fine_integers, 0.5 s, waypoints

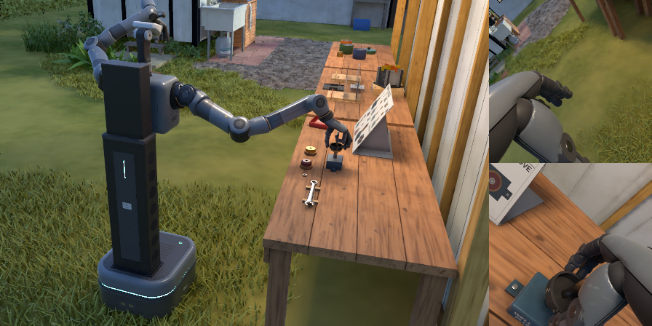R 154 -890 952, 0 -1 -100, 17 -99 1, 60, tips 17 7 124, 27 83 125, 6 84 124, -13 40 67. L 578 184 1253, 0 0 -100, -100 -1 0, 96, tips 17 13 122, 29 -106 123, 6 -107 125, -18 -107 121. Base. Camera -1840 -1071 1719, 87 27 -41, 31 -95 4
15362,-88992,95250,31185,2688,-84,5968,1708,712,12377,2683,8272,12456,560,8388,12417,-1312,4045,6671,57786,18440,125272,22248,-22119,20,9600,1692,1270,12194,2906,-10599,12348,560,-10691,12459,-1799,-10702,12099,0,0,0

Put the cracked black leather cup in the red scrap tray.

15365,-88989,95262,31183,2689,-83,3687,1704,2048,12277,2650,7432,12369,560,7559,12341,-1312,4045,6471,57787,18445,125271,22248,-22119,20,9600,1692,1270,12194,2906,-10599,12348,560,-10691,12459,-1799,-10702,12099,-2,0,-2
